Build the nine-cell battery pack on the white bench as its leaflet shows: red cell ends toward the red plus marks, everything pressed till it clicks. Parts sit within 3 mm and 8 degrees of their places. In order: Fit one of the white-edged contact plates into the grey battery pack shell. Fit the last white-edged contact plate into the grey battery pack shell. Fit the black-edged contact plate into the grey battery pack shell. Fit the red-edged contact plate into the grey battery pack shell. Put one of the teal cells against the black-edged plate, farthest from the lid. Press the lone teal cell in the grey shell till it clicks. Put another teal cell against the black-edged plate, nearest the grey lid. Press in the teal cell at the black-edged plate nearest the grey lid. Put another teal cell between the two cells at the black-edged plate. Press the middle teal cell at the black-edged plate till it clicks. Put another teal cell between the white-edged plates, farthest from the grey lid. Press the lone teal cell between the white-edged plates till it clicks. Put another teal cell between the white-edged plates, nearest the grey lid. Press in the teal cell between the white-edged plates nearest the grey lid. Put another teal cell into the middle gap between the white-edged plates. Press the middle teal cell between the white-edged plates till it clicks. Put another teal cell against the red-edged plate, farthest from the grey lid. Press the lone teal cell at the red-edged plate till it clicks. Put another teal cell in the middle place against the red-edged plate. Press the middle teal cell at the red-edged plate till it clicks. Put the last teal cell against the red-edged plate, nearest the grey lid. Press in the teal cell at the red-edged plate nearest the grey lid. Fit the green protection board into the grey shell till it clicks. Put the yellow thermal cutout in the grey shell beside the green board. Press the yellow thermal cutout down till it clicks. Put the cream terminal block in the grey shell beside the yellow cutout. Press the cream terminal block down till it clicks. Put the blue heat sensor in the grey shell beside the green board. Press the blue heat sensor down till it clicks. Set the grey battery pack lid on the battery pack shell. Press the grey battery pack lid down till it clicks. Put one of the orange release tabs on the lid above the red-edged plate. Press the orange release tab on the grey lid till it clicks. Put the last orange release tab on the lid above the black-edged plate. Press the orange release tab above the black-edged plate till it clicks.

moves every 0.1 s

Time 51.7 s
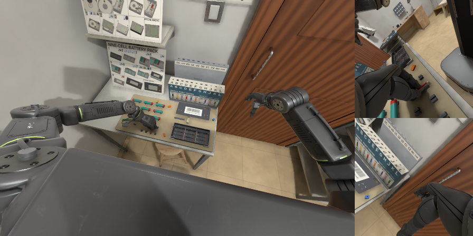C560 R587620333500600500508500600081t513490603i518589604m503589605r489590602l476588586e612589240 L458665326500600500403500525000t513466605i520455606m505455605r492466555l482467550e392579293 E512560

Lt502485493i498509496m499506496
Lt501485494i497510496m499507497l501500498
Lr500500498l501499498
Lr500500498
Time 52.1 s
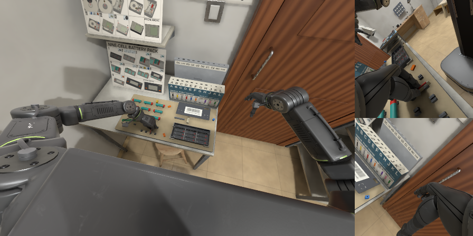C560 R587620333500600500508500600081t513490603i518589604m503589605r489590602l476588586e613589240 L458665326500600500403500525000t512465604i520456606m505455605r492466552l483467547e392579293 E512560

L500497499t502485494r500500498l500500498
L500488499
L503480499r500500498l500500498
L521476495
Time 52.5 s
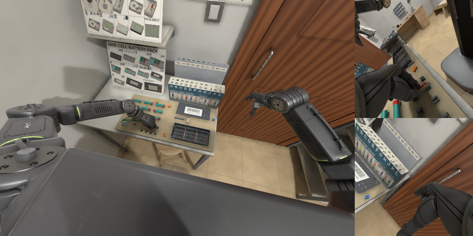C560 R587620333500600500508500600081t513490603i518589604m503589605r489590602l476588586e613589240 L459662326500600500403500525000t512465604i519456606m505455605r492466550l482467544e392578292 E512560

L543477491r499500498
L566484486e524507523
L581491483
L589496481r500499499l500499499
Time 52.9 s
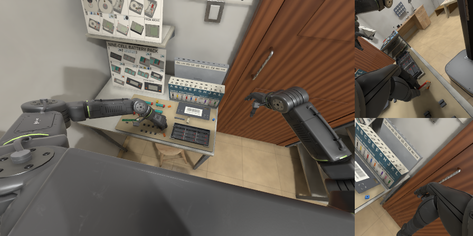C560 R587620333500600500508500600081t513490603i518589604m503589605r489590602l476588586e613589240 L478657322500600500403500525000t512465604i519456606m505455605r491466548l482466544e397579298 E512560

L593497480
L593498479
L594498479
L594498479e574522521
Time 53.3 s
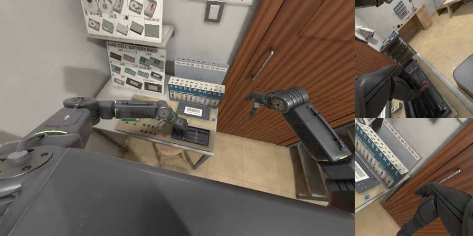C560 R587620333500600500508500600081t513490603i518589604m503589605r489590602l476588586e612589240 L503657316499600500403499525000t512465604i519456606m505455605r492465548l482466543e415587306 E512560

L593498480e578519517
L588498481e578515511
L580499482
L563502485
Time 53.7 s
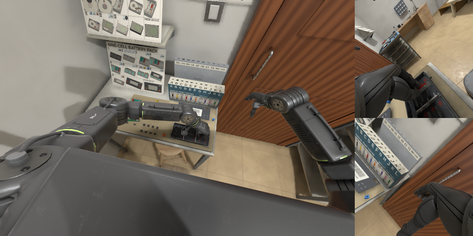C560 R587620333500600500508500600081t513490603i518589604m503589605r489590602l476588586e612589240 L534657310499600500403499525000t512465604i519456606m505455605r492465548l482466543e438592310 E512560

L543505489
L524505494
hold
hold
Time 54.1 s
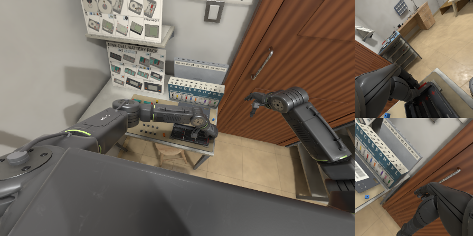C560 R587620333500600500508500600081t513490603i518589604m503589605r489590602l476588586e612589240 L542658308500600500403500525000t512465604i519456606m505455605r492465548l482466543e449595309 E512560

hold
hold
L498501499500498495500
L497502499499497490500
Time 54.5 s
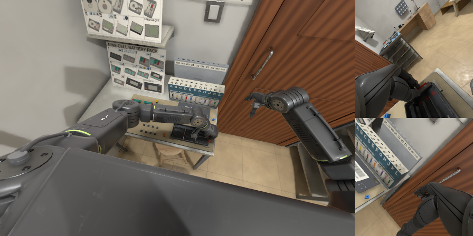C560 R587620333500600500508500600081t513490603i518589604m503589605r489590602l476588586e612589240 L543659308502600500403502524000t512465604i519456606m505455605r492465548l482466543e449595309 E512560

L496505499
L497507499
L498508499
L499506499
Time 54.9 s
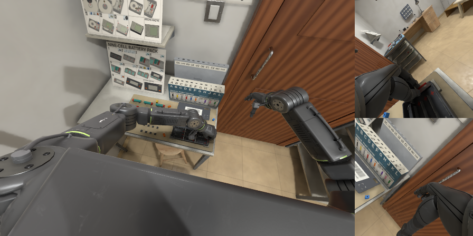C560 R587620333500600500508500600081t513490603i518589604m503589605r489590602l476588586e612589240 L543661308509600499403508523000t512465604i519456606m505455605r492465548l482466543e446597307 E512560

L499503499500500499500
L499501499
hold
hold
hold
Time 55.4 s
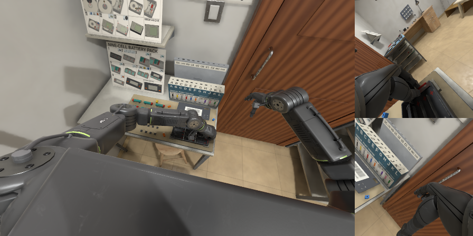C560 R587620333500600500508500600081t513490603i518589604m503589605r489590602l476588586e612589240 L542662308509600499403509523000t512465604i519456606m505455605r492465548l482466543e446598307 E512560

L499500499t501492497i499505498m500503498
L499501499t500501500i500501500m500501500
Li500499500m500499500
Lt500501500i500498500m500498500
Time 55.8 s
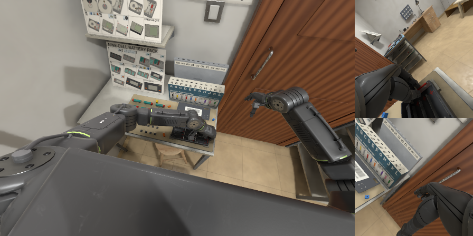C560 R587620333500600500508500600081t513490603i518589604m503589605r489590602l476588586e612589240 L542662308509600499403509523000t512468605i520455606m505454605r492465548l482466543e446598307 E512560

Lt500501500i500497500m500497500
Lt500502500i500497500m500497500
Lt500505500i500494500m500495500r500500502l500500502
Lr500501503l500501503
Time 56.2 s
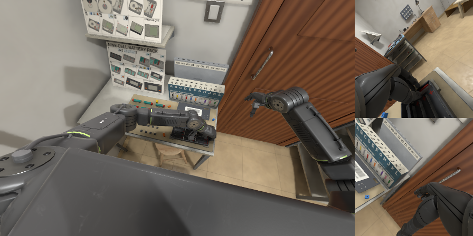C560 R587620333500600500508500600081t513490603i518589604m503589605r489590602l476588586e612589240 L542662308509600499403509523008t512471605i520450606m505450605r492465549l482466544e446598307 E512560

Li500497500m501498500l500501505
Lr500501505
Lt501501500i500500499l500501503
L497492500500499500500t501506500i500494499m500494500r500500503l501501502
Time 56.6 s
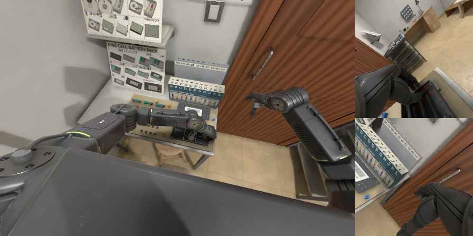C560 R587620333500600500508500600081t513490603i518589604m503589605r489590602l476588586e612589240 L542662308509600499403509523012t512473605i520448605m506448605r492467554l482467549e446598307 E512560

L494484502500497500500t500510500i500490500m500490500l500500501
L477482509500488501500t500509500m500491500r500500501l500500501
L457486518500477501500
L436492528500466502500
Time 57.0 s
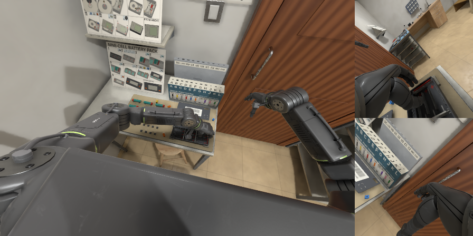C560 R587620333500600500508500600081t513490603i518589604m503589605r489590602l476588586e612589240 L535657311508600500401508508031t512483605i520439606m506439605r492467555l482467550e439597307 E512560

L423496534500459502500
L416498538499454502500
L413499540499452503500
L412500541499451503500
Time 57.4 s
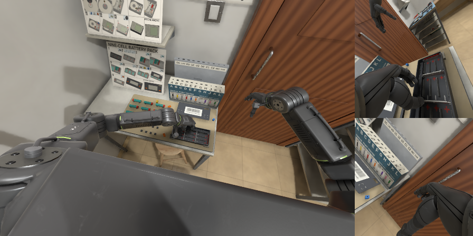C560 R587620333500600500508500600081t513490603i518589604m503589605r489590602l476588586e613589240 L510657324505600502408505462032t513483605i520439606m506438605r492467555l482467550e418599298 E512560

L412500541499451503500
L411500541499452502500e456491469
L411500541499452502500e462489474
L415500539499454502500e469488479
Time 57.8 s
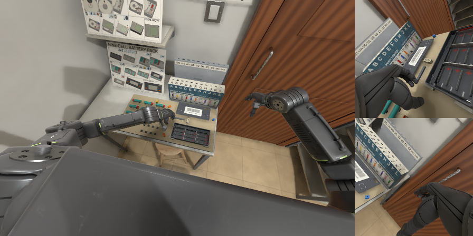C560 R587620333500600500508500600081t513490603i518589604m503589605r489590602l476588586e612589240 L483657337502600501439502421032t513483605i520439606m506438605r492467555l482467550e403597288 E512560

L421500536498456502500
L437504529499465501500
L455509520499475501500
L474510511500486501500
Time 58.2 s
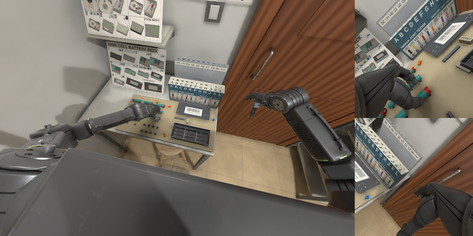C560 R587620333500600500508500600081t513490603i518589604m503589605r489590602l476588586e613589240 L465658346501600500471500404032t513483605i520439606m506438605r492467555l482467550e396594283 E512560

L487508505500493501500
hold
hold
hold
L500499499
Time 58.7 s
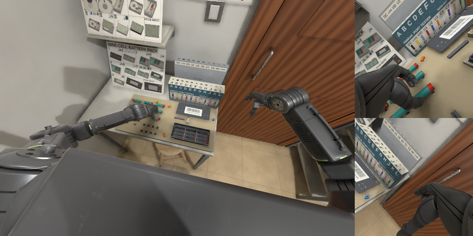C560 R587620333500600500508500600081t513490603i518589604m503589605r489590602l476588586e612589240 L463660347500600500475500403032t513483605i520439606m506438605r492467555l482467550e396595283 E512560

L500500499t500497500i500503500m500502500
L500508499t500494500i500506500m500505500
L500518499t500494500i500506500m500505500
L500522499t500495500i500506500m500505500
L500518499t500495500i500506500m500505500
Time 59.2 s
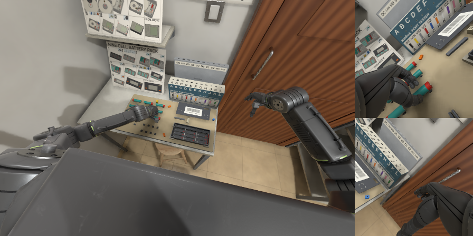C560 R587620333500600500508500600081t513490603i518589604m503589605r489590602l476588586e613589240 L463663347500600500475500403021t513478605i520445606m506443605r492467555l482467550e398597282 E512560

L500511499t500496500i500506500m500505500
Lt500495500m500505500
Lt500500499i500501499m500505500
L499502499t500495498i500504498m500501499
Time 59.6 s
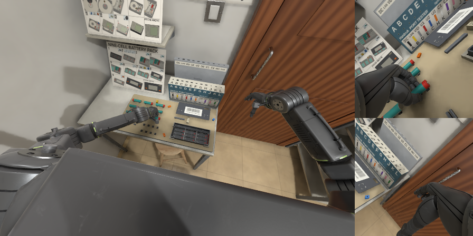C560 R587620333500600500508500600081t513490603i518589604m503589605r489590602l476588586e612589241 L463666347500600500475500403015t513476605i520448606m506448606r492467555l482467550e399598282 E512560

Lt501490497i499507498m499503498r500499499l501500499
Lt501485496i499508498m499505497r500500497l501500498
hold
L499499499r500500498l501500498
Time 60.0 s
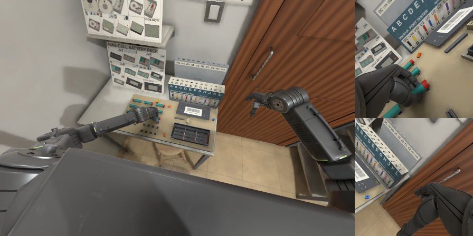C560 R587620333500600500508500600081t513490603i518589604m503589605r489590602l476588586e612589241 L463666347500600500475500403013t512475604i520449606m505449605r492467553l482467548e399598282 E512560

L499493499i498508497r500500498l501500498
L500485498r500500498
L510475490497499501500r500500498l500500498
L523470479494500502500
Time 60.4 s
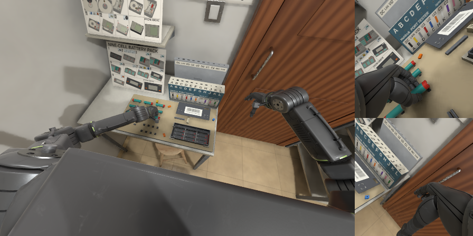C560 R587620333500600500508500600081t513490603i518589604m503589605r489590602l476588586e613589240 L463663346500600500475500403013t512475604i519449606m505448605r492467551l483467546e398597282 E512560

L540474465490500502500r500500498l500500498e514506511
L552484455486500503500e527515513
L561492448484500504500e539523514
L566497444482501504500e547523518
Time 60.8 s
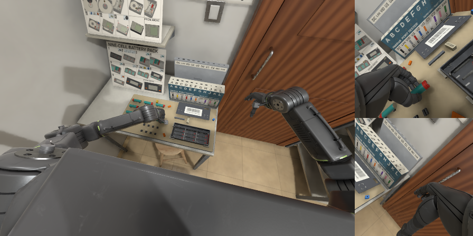C560 R587620333500600500508500600081t513490603i518589604m503589605r489590602l476588586e613589241 L477657334497599487476487404013t512475604i519449605m505448605r492467549l482467544e404600285 E512560

L565498445483501504500e546503539
L559499449484501504500e545481556
L544503461488500504500e538473555
L527508473491500503500t502487496r500499499l500499499e529477541
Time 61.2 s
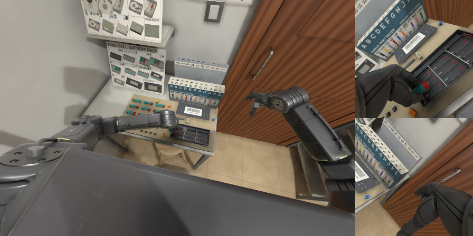C560 R587620333500600500508500600081t513490603i518589604m503589605r489590602l476588586e612589241 L496657318493596472476471408013t512475604i519449605m505448605r492467549l482467544e417599298 E512560

L513509485e518486523
Le510493512
L502502496
Lr499499499l500499500
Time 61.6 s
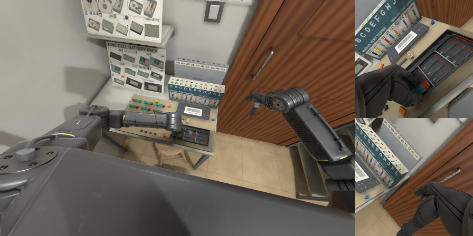C560 R587619333500600500508500600081t513490603i518589604m503589605r489590602l476588586e612589240 L499659314491594467476466409013t512475604i519449605m505448605r492466548l482466543e422595303 E512560

hold
hold
L500504501500499500500
L500507503500498500500e505498503
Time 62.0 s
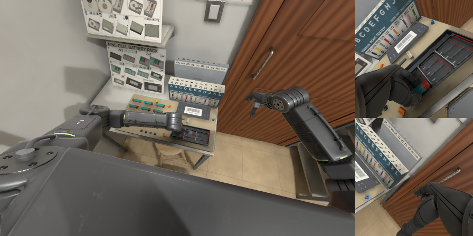C560 R587619333500600500508500600081t513490603i518589604m503589605r489590602l476588586e612589240 L499660314492594467477466409013t512475604i519449605m505448605r491465547l482465543e422595304 E512560

L500509503r500499500l500499499e506496505
L500509502e506494506
hold
hold
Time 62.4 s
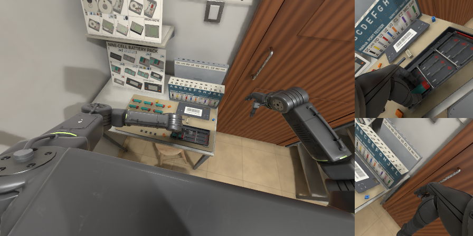C560 R587620333500600500508500600081t513490603i518589604m503589605r489590602l476588586e612589240 L499663315492594467478466409013t512475604i519449605m505448605r491464547l482464542e423594305 E512560

hold
hold
L499501499t502490497i500506498m500504498
Lt501497499i500502499m500501499e502497504
Lt500501500i500499500m500499500
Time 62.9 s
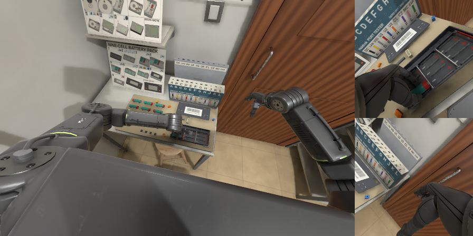C560 R587620333500600500508500600081t513490603i518589604m503589605r489590602l476588586e612589240 L499663315492594467478466409015t512476605i520449605m505448605r491464547l482464542e424594305 E512560

Lt500501500i499498500m500499500
L500499500t500501500i499498500m500498500e502496504
L500498500t500502500i500498500m500497500e503494506
L500495499t500505500i500494500m500494500r500501502l500501501e503491508
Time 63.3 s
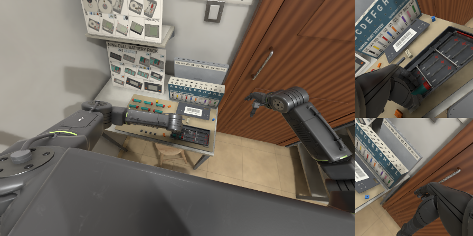C560 R587620333500600500508500600081t513490603i518589604m503589605r489590602l476588586e612589240 L500663315492594467478466409020t512478605i519446605m505445605r491464547l482464542e424593307 E512560

L499492499t500504500r500502505l501502503e502489508
L499492499i500496500r500500504l500501503e501491507
Lt501500500r500500503l501501505
hold
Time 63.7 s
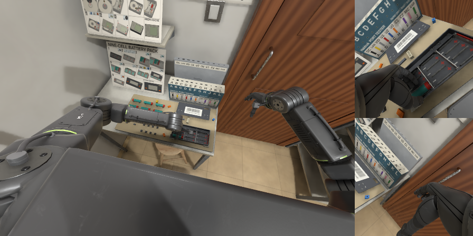C560 R587620333500600500508500600081t513490603i518589604m503589605r489590602l476588586e612589240 L500661315492594467478466409027t512481605i519441606m505441605r492465552l482466546e424590309 E512560

Lr500500502l500500502
Ll500500501
Lr500500502l500500501
L499499499
L498497495
L496495490500501500500r500501501l500500501e498495502
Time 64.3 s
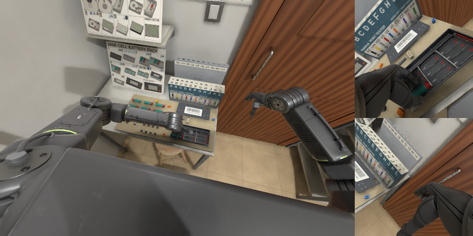C560 R587619333500600500508500600081t513490603i518589604m503589605r489590602l476588586e612589240 L499660314492594467478466409027t513480605i519441606m505441605r492466555l482467549e424590309 E512560

L495496485e498494503
L495499484500502500500e499493504
L496504488
L497507492
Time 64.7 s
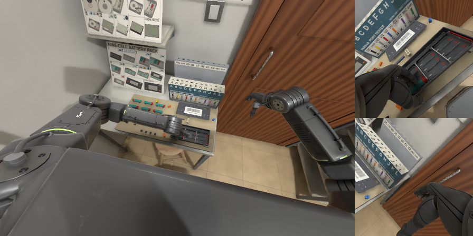C560 R587620333500600500508500600081t513490603i518589604m503589605r489590602l476588586e612589240 L498660310491594467476466409027t513480605i519441605m505441605r492466555l482467550e424588310 E512560

hold
Li501499500
hold
hold
L497495500500500500500t500503500i501494501m500497501e500492505
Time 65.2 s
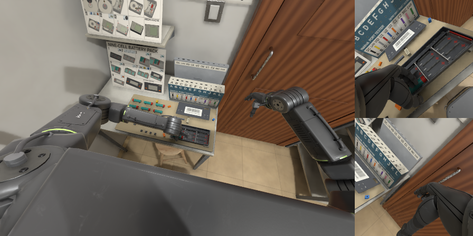C560 R587620333500600500508500600081t513490603i518589604m503589605r489590602l476588586e612589240 L498661310492594468476467409026t513480605i520443605m505441605r492466555l482467550e424588310 E512560

L494488505501500500500m500496501e497483509
L483485522504500499500i501494501e486476508
L471488541508500498500i500498500m500499500e474475503
L459492558511500497500i499501500
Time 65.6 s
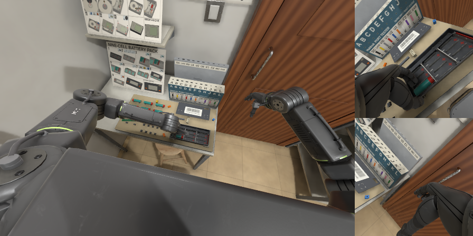C560 R587620333500600500508500600081t513490603i518589604m503589605r489590602l476588586e612589240 L494658316492595471476470408033t513483605i521436606m505438606r492466555l482467550e420583312 E512560

L451496569514500497500
L447497575516500496500
L446498576516500496500
L448498573516500496500
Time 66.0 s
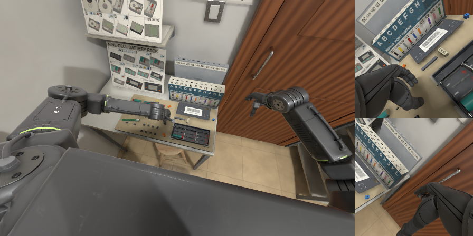C560 R587619333500600500508500600081t513490603i518589604m503589605r489590602l476588586e613589240 L480657338496599485475485404033t513483605i520438606m505438605r492466555l482467550e408576308 E512560

L452499567515500497500
L462505551512500498500
L474510535
L486510519505500499500
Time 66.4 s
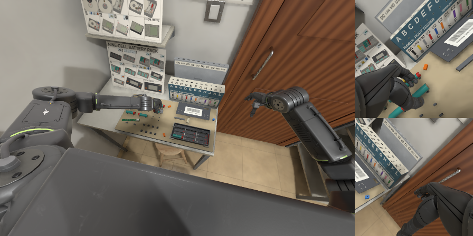C560 R587619333500600500508500600081t513490603i518589604m503589605r489590602l476588586e613589240 L468658357499600498474498403033t513483605i520438606m505438605r492466555l482467550e403575306 E512560

hold
hold
hold
hold
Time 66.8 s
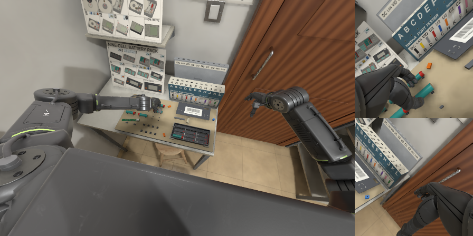C560 R587619333500600500508500600081t513490603i518589604m503589605r489590602l476588586e613589240 L466660359500600500475500403033t513483605i520438606m505438605r492466555l482467550e403576305 E512560

L500510499t500497500i500503500m500503500
L500520499t500495500i500506500m500505500
L500522499t500495500m500505500
L500518499t500495500i500506500m500505500
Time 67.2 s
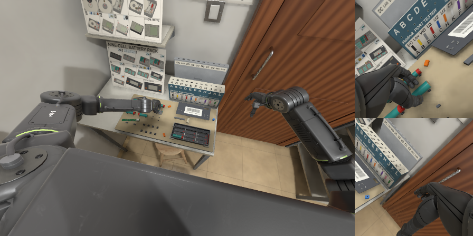C560 R587619333500600500508500600081t513490603i518589604m503589605r489590602l476588586e613589240 L466664359500600500475500403024t513479605i520443606m505442605r492466555l482467550e405578305 E512560

Lt500496500i500506500m500505500
Lt500496500i500506500m500505500
Lt500496500i500506500m500506500
Lt500501500i500501500m500506500
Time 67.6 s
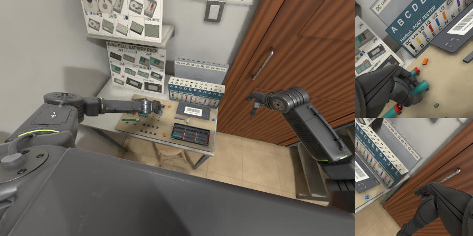C560 R587619333500600500508500600081t513490603i518589604m503589605r489590602l476588586e612589240 L466666360500600500475500403015t513476605i520448606m505448606r492466555l482467550e406580305 E512560

Lt500496499i500504499m500502499
Lt501490497i499505498m500503498r500500498l501500498
Lt501486496i499507497m500504497
L499497499m500505497r500500497l501500498
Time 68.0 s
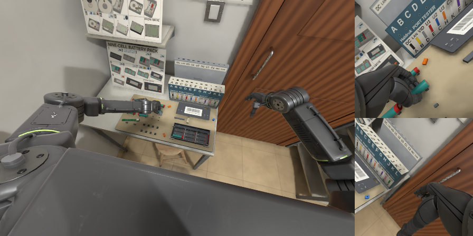C560 R587619333500600500508500600081t513490603i518589604m503589605r489590602l476588586e613589240 L466667359500600500475500403014t513475604i520449606m505448605r492466554l482467548e406580305 E512560

L499488499l500500498
L501479498499503500500r500500498l500500498e495485504
L507472494496516502500r500500498l500500498e495474509
L513472488492531504500e500464516
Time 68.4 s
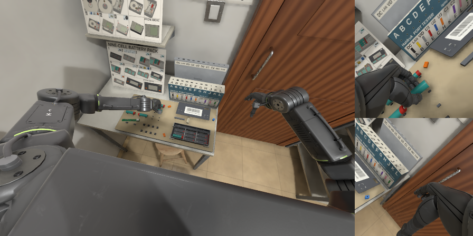C560 R587620333500600500508500600081t513490603i518589604m503589605r489590602l476588586e613589240 L467661359499600498467498406014t512475604i520449605m506448605r492467551l482467546e405576306 E512560

L520479482488546506500r500500498l500500498
L524487478487556509500
L526493477488561510500e533464530
L526495477491563511500t502488496r500499498l500499498e538477527
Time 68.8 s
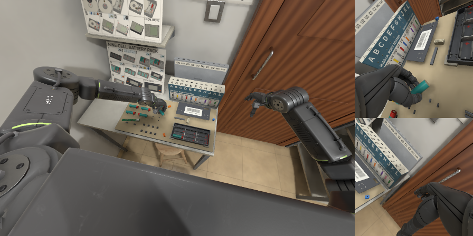C560 R587620333500600500508500600081t513490603i518589604m503589605r489590602l476588586e612589240 L474658351485598489422481440014t512475604i520449605m506448605r492467549l482466544e409564313 E512560

L527496476494564511500
L529497474496566511500
L529498472498567509500
L529499471499567508500e534508511
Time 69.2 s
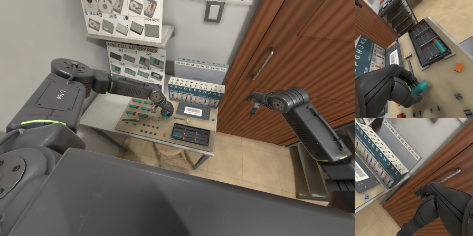C560 R587620333500600500508500600081t513490603i518589604m503589605r489590602l476588586e612589240 L481657344469595503405469504014t513475604i520449605m506448605r492466548l482466543e420562319 E512560

L528499470500567505500t502488497r500499499l500499500e532508509
L527499470500567503500e532507508
L525499471499567501500e530507506
L524499471498567499500e531510505
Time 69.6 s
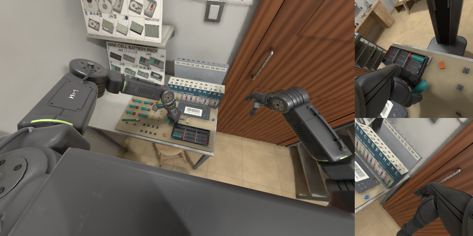C560 R587620333500600500508500600081t513490603i518589604m503589605r489590602l476588586e612589240 L490657336476594524432466565014t513475604i520449605m506448605r492465547l482465543e429564321 E512560

L524499472496566498500e532509504
L524499473495566498500e537508504
L522499475494562498500e537507503
L520500478493557499500e539507502
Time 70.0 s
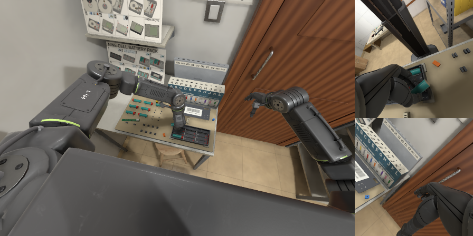C560 R587620333500600500508500600081t513490603i518589604m503589605r489590602l476588586e612589240 L497657329494595529482470594014t513475604i520449605m506448605r492465547l482465543e439566322 E512560

L516504482494545500500e531509499
L511508487496532500500e525510498
L506508492498518500500
hold
